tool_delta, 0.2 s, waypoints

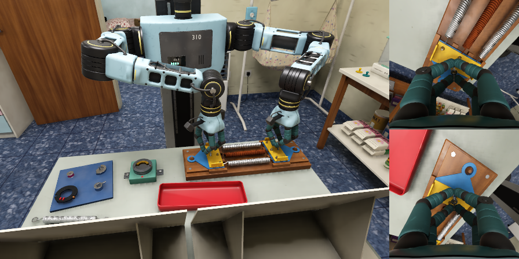R 43 478 594, 0 100 0, -60 0 80, 0, tips 19 -7 130, 19 7 130, -19 8 131, -19 -8 131. L 280 479 623, 0 100 0, -60 0 80, 0, tips 19 6 129, 19 -5 129, -19 -7 130, -19 7 130. Base. Camera 535, -1 56 83, 100 1 0

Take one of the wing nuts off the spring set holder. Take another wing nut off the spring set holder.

R504501496500500504500t499502500i500497499m500493498r500506498 L497497495501499504500t500501501i500499500m500504499r500496499 B500500500
